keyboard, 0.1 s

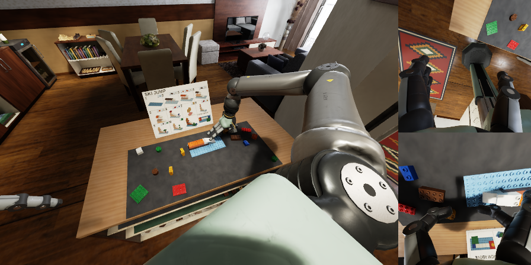R 156 603 534, -1 100 1, -95 -1 -31, 43, tips 0 -31 129, 23 102 129, 0 30 131, -23 100 131. L -371 306 36, 1 100 0, 84 -1 54, 126, tips 0 76 145, 23 -74 147, 0 -74 147, -23 -74 147. Base. Head -33 48. Camera 690, 0 74 67, 100 0 0

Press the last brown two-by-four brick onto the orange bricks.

R> d10 w2 q8
